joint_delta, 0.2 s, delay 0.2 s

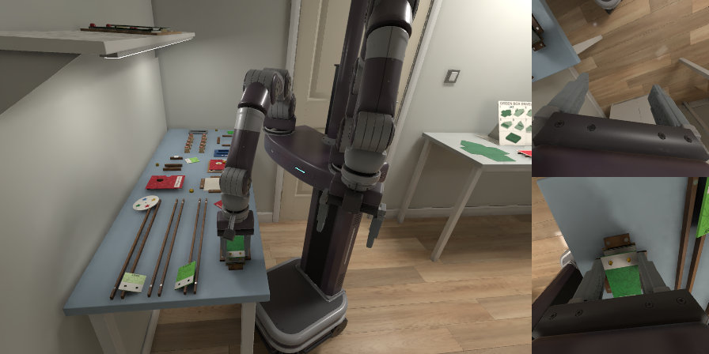R joints -43 54 19 68 0 40 158, 418 144 40, -1 0 -100, 90 -43 0, 51. L joints 41 0 20 123 0 36 -8, 272 373 219, 0 0 -100, -54 84 0, 94. Torso joints 722. Base. Camera 673 648 586, -49 -73 -48, -84 53 6

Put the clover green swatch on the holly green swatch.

R500502501499500497500492 B500500500
